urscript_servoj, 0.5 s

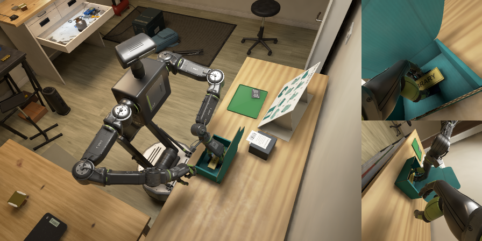R joints 75 88 -88 117 -57 31 95, 436 -289 989, 52 10 -85, 14 97 20, 41, tips 15 19 125, 24 75 126, 6 76 125, -10 40 67, -21 40 60. L joints 88 1 -110 90 48 -72 101, 488 -90 894, 0 -1 -100, -100 3 0, 37, tips 15 -20 124, 21 -72 126, 4 -72 125, -12 -72 122, -28 -68 110. Torso joints 450. Base. Camera 751 -705 2138, -36 49 -79, 87 47 -11
servoj([1.3144, 1.5333, -1.5350, 2.0393, -0.9939, 0.5446, 1.6632]) # right
rq_move(145) # right
set_thumb([0.015, 0.019, 0.125]) # right
set_index([0.024, 0.075, 0.126]) # right
set_middle([0.006, 0.076, 0.125]) # right
set_ring([-0.010, 0.040, 0.067]) # right
set_little([-0.021, 0.040, 0.060]) # right
servoj([1.5331, 0.0222, -1.9151, 1.5629, 0.8464, -1.2593, 1.7548]) # left
rq_move(157) # left
set_thumb([0.015, -0.020, 0.124]) # left
set_index([0.021, -0.072, 0.126]) # left
set_middle([0.004, -0.072, 0.125]) # left
set_ring([-0.012, -0.072, 0.122]) # left
set_little([-0.028, -0.068, 0.110]) # left
set_torso([0.450])
set_base([0.000, 0.000, 0.0000])

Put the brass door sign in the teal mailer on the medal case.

set_middle([0.006, 0.076, 0.126]) # right
set_ring([-0.010, 0.040, 0.066]) # right
set_little([-0.021, 0.039, 0.060]) # right
servoj([1.5330, 0.0226, -1.9148, 1.5626, 0.8467, -1.2585, 1.7543]) # left
rq_move(129) # left
set_thumb([0.015, -0.014, 0.124]) # left
set_index([0.021, -0.077, 0.125]) # left
set_middle([0.004, -0.077, 0.125]) # left
set_ring([-0.012, -0.077, 0.122]) # left
set_little([-0.028, -0.075, 0.110]) # left
set_base([0.000, 0.000, -0.0002])
